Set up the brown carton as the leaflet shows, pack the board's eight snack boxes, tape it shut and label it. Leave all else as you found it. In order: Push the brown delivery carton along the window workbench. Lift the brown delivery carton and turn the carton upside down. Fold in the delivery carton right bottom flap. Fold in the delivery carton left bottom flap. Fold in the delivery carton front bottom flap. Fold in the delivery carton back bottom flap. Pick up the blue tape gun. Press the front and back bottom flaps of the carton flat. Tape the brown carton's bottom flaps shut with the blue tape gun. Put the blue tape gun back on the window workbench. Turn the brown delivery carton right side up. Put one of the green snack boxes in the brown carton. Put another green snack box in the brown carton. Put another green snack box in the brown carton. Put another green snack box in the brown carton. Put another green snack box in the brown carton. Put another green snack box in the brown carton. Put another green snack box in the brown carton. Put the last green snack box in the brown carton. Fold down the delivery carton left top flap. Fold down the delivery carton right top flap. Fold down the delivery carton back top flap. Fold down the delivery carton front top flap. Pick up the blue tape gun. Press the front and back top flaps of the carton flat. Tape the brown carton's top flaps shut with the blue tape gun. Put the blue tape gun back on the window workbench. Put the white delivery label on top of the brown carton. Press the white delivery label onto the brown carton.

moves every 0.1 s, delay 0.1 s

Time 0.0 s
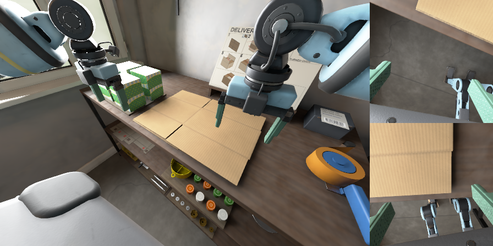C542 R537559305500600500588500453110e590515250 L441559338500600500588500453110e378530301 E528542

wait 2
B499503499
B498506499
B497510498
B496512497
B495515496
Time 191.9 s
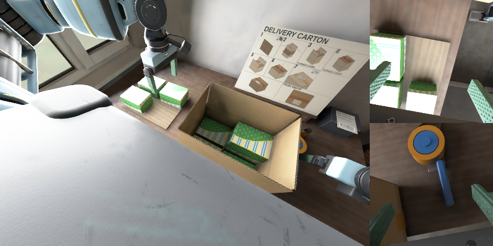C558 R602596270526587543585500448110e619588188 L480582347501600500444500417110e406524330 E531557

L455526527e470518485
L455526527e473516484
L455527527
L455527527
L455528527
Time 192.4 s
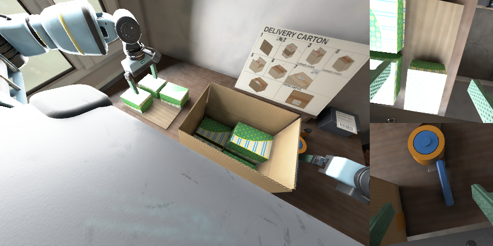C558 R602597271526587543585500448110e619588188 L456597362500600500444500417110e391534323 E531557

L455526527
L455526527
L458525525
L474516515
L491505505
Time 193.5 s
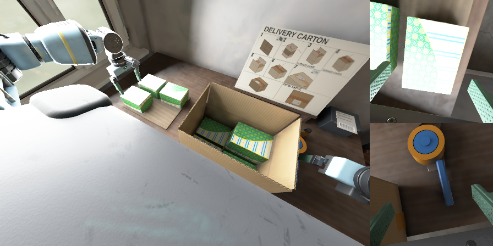C558 R602597271526587543585500448110e619588188 L432611376500600500445500417110e384541317 E531557

L500529500500496500500e505502505
L500526500500497500500e505502505
L500523500e505503505
L500520500e504503503
L500511500e503501502
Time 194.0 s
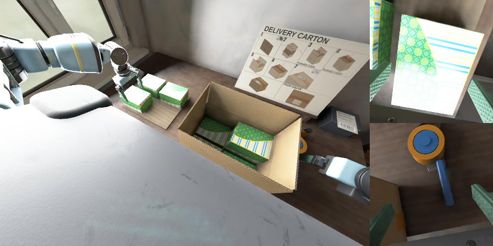C558 R602596270526587543585500448110e619588188 L431624375500600500449500414110e387542319 E531557

hold
hold
hold
L500499501500500500493
hold
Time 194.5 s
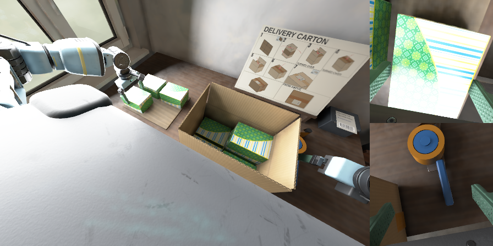C558 R602597271526587542585500448110e619588188 L432628376500600500449500414110e388543320 E531557

L500500500500500500493
L500500500500500500493
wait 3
L500501500500500500493
L500498500500500500504
L500486500
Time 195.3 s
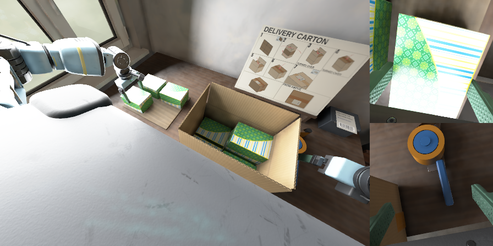C558 R602597271526587543585500448110e619588188 L432628376500600500449500414100e388543320 E531557

L500474500
L501479500
L500491500
hold
hold
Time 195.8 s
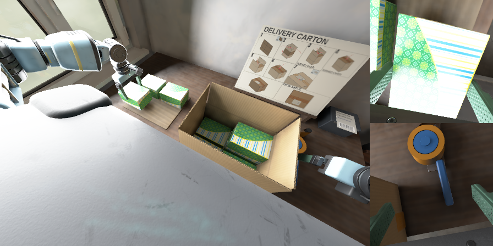C558 R602597271526587543585500448110e619588188 L432620376500600500449500414100e386542319 E531557

L509477495
L518456489
L526450484499500500500
L530457480498500501500
L535461479498500501500e510487509
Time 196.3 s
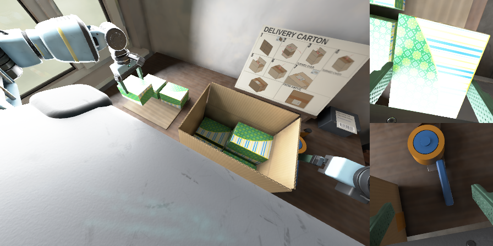C558 R602597271526587543585500448110e619588189 L440604371500600499449499414100e385539318 E531557

L537464477498500501500e513485510
L538465476498500501500e516485512
L539465476498501501500e519483513
L538467476498501501500e522483514
L538466477498500501500e524482513
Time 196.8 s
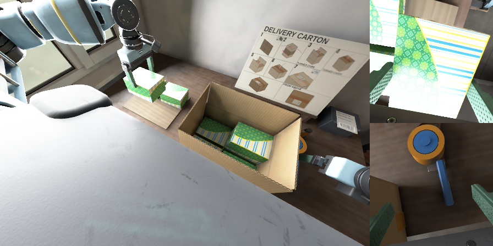C558 R602597270526587542585500448110e619588188 L460585358497600496449495414100e392531323 E531557

L538466477498500501500e527481513
L538466477498500501500e530478512
L538466477498500501500e531476510
L538467476498500501500
L538468476498500501500
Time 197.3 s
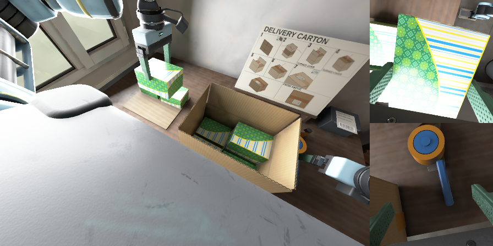C558 R602597271526587543585500448110e619588188 L480567346495600493449491414100e407521330 E531557

L538469476498500501500
L539473473498500501500e535479503
L540479469498500501500e538479501
L540487465498501501500e537483500
L540493463498501500500e538486499
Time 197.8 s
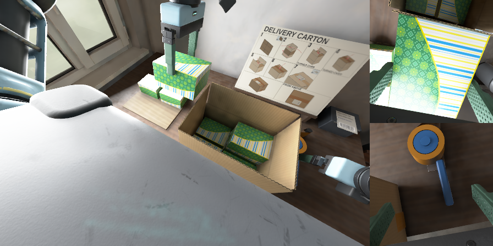C558 R602597271526587542585500448110e619588188 L501553331493599489449487415100e427509332 E531557

L540498462498500500500e540489498
L540498461498500501500e542488495
L539499461e543489493
L539499461499500500500e542491491
L539500461498500500500e544494489
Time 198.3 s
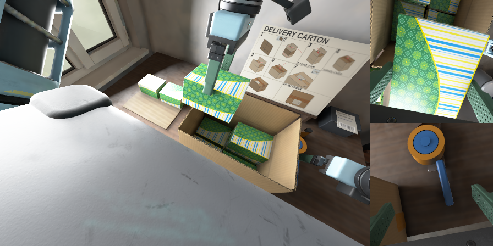C558 R602596271526587543585500448110e619588189 L522552310491599486449484415100e449502330 E531557

L539500461498500501500e544496487
L540499462498500501500e546496483
L539501462e543497481
L536510463499500500500e542502481
L531519466499500500500e536507484
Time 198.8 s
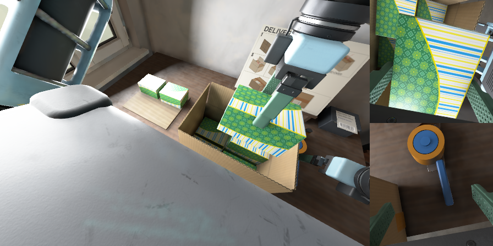C558 R602597270526587542585500448110e619588188 L543553289490598484450481416100e473500321 E531557

L520534476e526514493
L509546486499500500500e516518501
L502552492e511521505
L500552494e511523505
L500550495e510522505
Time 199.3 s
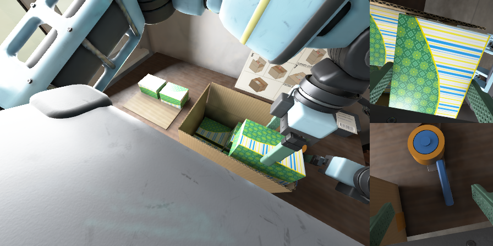C558 R602597271526587542585500448110e619588188 L551575278489598482450479416100e487507318 E531557

L501546497e508522504
L500544499e507522504
L500540500e506520503
L500533500e506516501
L501524500
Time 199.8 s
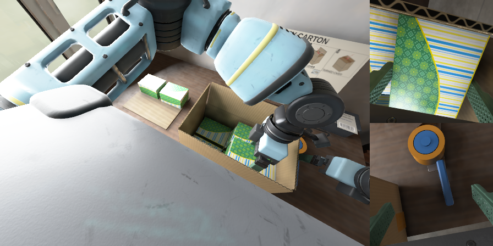C558 R602597271526587543585500448110e619588188 L551599277489598482450479416100e491519320 E531557

L501512500
hold
hold
L500500499
L500501499499500500510
hold
